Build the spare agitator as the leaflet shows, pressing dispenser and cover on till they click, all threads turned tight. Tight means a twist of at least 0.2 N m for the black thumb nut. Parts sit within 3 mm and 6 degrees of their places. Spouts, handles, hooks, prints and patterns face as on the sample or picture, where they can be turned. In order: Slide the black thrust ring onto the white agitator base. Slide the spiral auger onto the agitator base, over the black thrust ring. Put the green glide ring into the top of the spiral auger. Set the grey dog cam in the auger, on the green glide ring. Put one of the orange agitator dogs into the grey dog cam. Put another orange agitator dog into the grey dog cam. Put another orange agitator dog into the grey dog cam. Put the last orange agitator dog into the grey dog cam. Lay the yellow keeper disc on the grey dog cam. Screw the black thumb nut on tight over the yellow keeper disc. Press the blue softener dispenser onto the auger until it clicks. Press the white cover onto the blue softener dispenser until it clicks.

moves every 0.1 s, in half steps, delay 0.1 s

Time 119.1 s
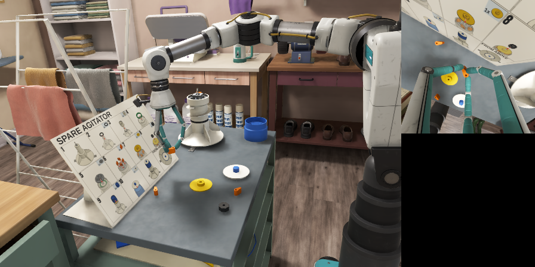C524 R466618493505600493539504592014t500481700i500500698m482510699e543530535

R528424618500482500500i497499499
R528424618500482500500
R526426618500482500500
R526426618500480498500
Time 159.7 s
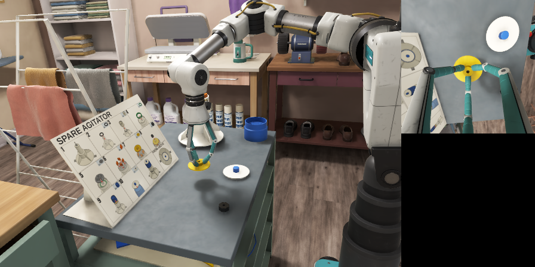C524 R490628482499600500553500415020t500484699i513508699m485509699e547522540

R503414614e568466563
R503416614e567470554
R501414614
R501414614
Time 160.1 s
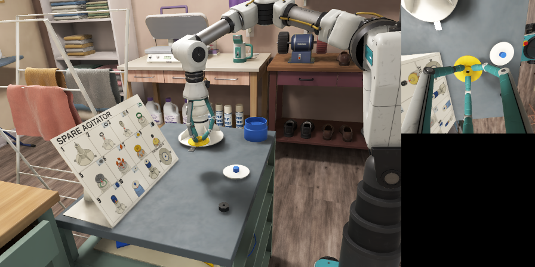C524 R491612503500600499553500415020t500484699i513508699m485509699e561515553

R501414614
R503416612
R503416614
R503416614
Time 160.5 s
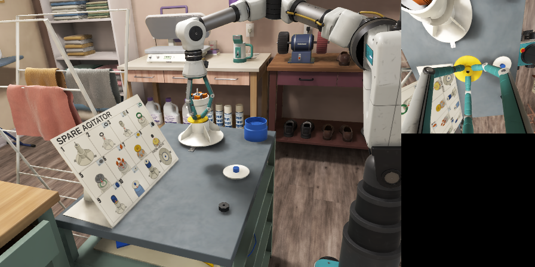C524 R491599522500600499553500415020t500484699i513508699m485509699e571512559

R503416614
R503420614e535486516
R503426614e529486512
R503440608
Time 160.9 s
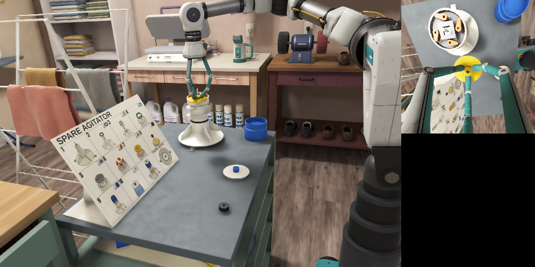C524 R491586541500600499553499415020t500484699i513508699m485509699e578509563

R501454600
R502474590
R501490578
R502502560
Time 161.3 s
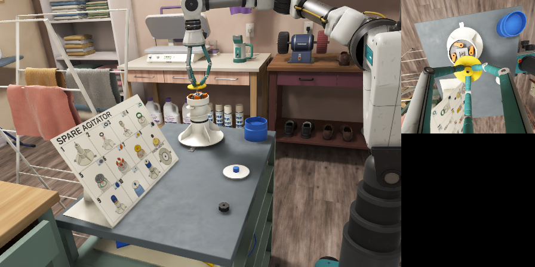C524 R491581557500600499553499415020t500484699i513508699m485509699e581509564

R501508540
R503506520i488495496m513493495
R502504506502500500500
hold
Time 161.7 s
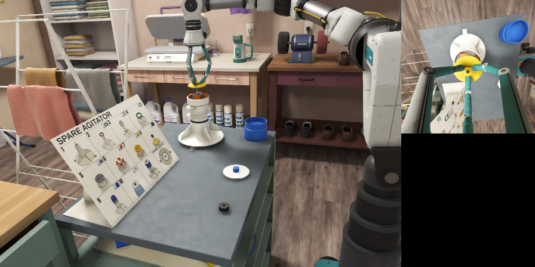C524 R491582562500600500553500415020t500484699i513508699m485509699e581511565

hold
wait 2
R502500498
R500504498
R500508498
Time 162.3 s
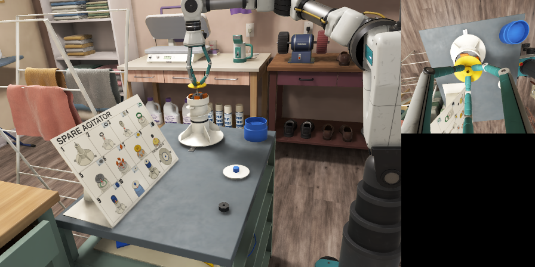C524 R491583562500600500553500415020t500484699i513508699m485509699e581511565

R500510498
R502510496
R502512496
R502512496
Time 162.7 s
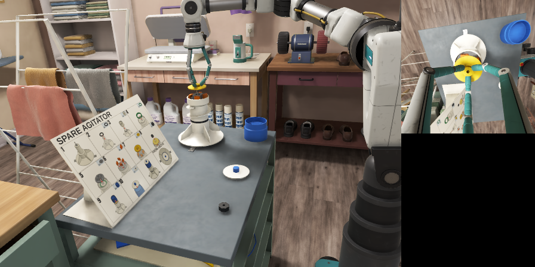C524 R491585562500600500553500415020t500484699i513508699m485509699e581512565

R502512498
R502512498
R502512496
R502512496
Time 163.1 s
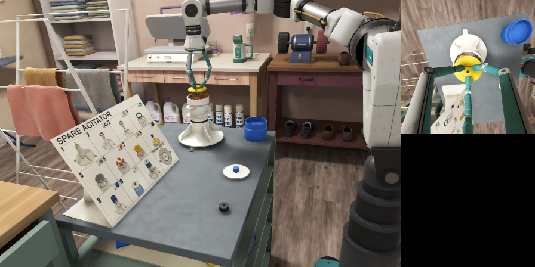C524 R491587563500600500553500415020t500484699i513508699m485509699e581513565

R502512496
R502512498
R502512498
R500512498
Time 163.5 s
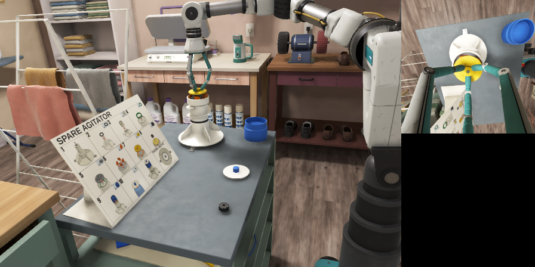C524 R491589562500600500553500415020t500484699i513508699m485509699e581514566

R500510496
Rt500508498m514493495
hold
hold
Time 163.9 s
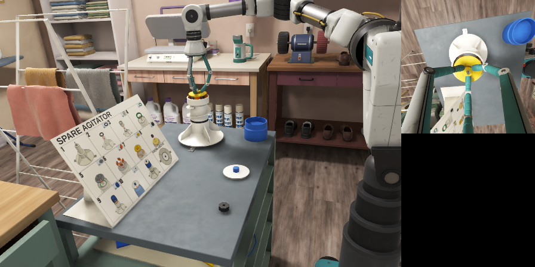C524 R491592562500600500553500415020t500484699i513508699m485509699e581514566

Rt500506498i491496497m511495496
Rt500502499i497499499m504498499
Rt500499500i501500500m499500500
Rt500499500i501501500m499500500
Rt500498500i501501500m498501500
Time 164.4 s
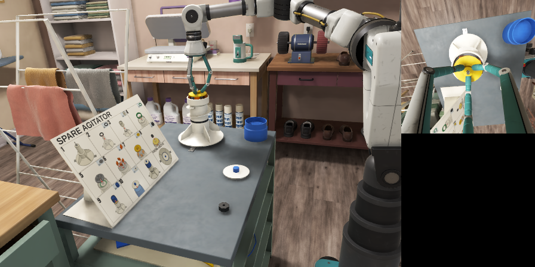C524 R491592562500600500553500415023t500483699i515509700m483510700e581514566

Rt500498500i502501500m498501500
Rt500494500i505503500m495503500
Rt500493500i506503500
Ri505503500
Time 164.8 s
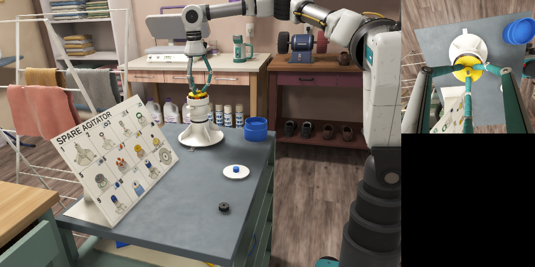C524 R491592562500600500553500415034t500477699i519511700m479512700e581514566

Rm499500500
hold
Ri501500500
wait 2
R502496498
R502488498
R502480498
R502464496
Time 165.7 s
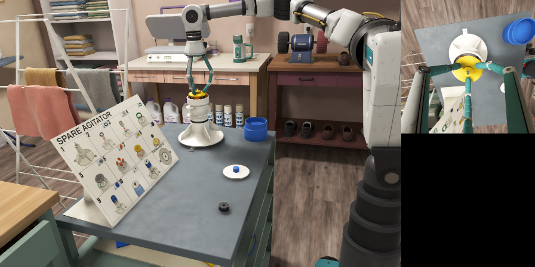C524 R491592562500600500553500415038t500475699i522513700m478513700e581514566

R502454496
R500452496e499480492
R500460496
R502474496
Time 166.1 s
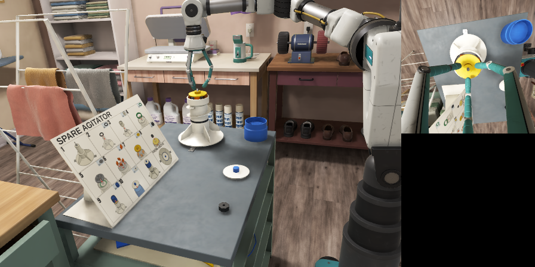C524 R491586562500600500553500415038t500475699i522513700m478513700e581512565

hold
hold
hold
hold
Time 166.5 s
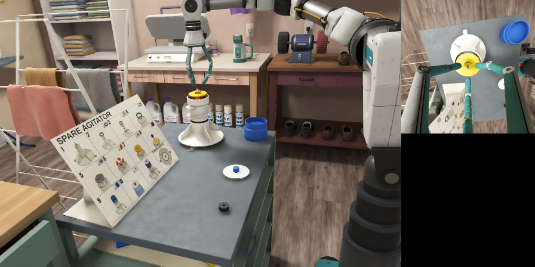C524 R491583562500600500553500415038t500475699i522513700m478513700e581510565

R503496488
R506494474500498500500t500499500
R507496448500494500500
R511498423500488500500i501501500m499501500
R515508395500474500500
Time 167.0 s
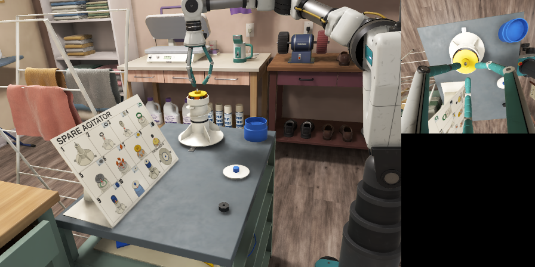C524 R491583558500600500555500416039t500474699i522513700m478513700e581510565

R518520375500458500500t500499500i502501500m498501500
R521534363500442500500
R521544361500432500500t500498500
R519552361500426500500e469508486
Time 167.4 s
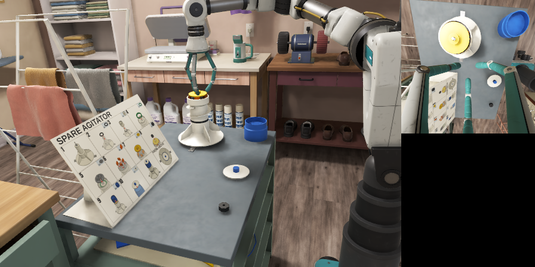C524 R494587536500600500576501435042t500473699i524514700m476514700e579510564

R519558363500424500500i501501500m499501500
R519560365498424500500t500499500
R521562365498424500500
R521564367498426498500
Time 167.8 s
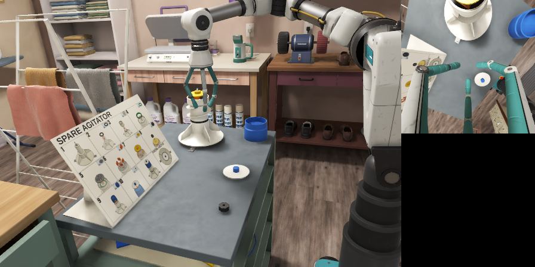C524 R497596517500600501594500467045t500471699i525515700m475514700e575510561

R521564367500426500500
R519564365500426500500
R521564365500424500500e433522452
R519564367498424500500
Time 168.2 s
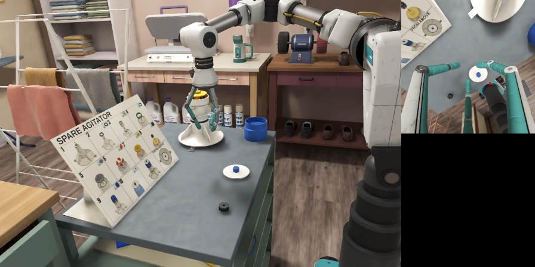C524 R500608493500600501599500514045t500471699i525515700m475515700e562515553

R519564367498424500500
R521566367498424500500
R521566367500424500500
R521566367500426500500
